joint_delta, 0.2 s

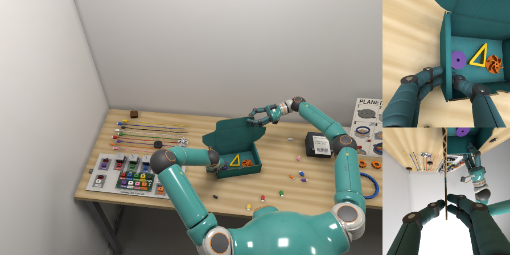R joints 97 50 -82 50 -4 70 -1, 629 -60 247, -2 97 -24, -100 -2 1, 2, tips 0 -10 146, 12 9 147, -12 8 147. L joints 125 56 -125 112 -102 32 -4, 518 116 53, 36 -21 -91, -8 -98 20, 8, tips 0 12 146, 12 -14 146, -12 -14 147. Torso joints 459. Base. Camera -353 339 1406, 65 -8 -76, -16 -99 -3

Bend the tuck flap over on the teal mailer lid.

R496510499522501482471498t500504500i500496500m500496500 L497498500498500499499492t500498499i500503500m500501500 T501 B500500500
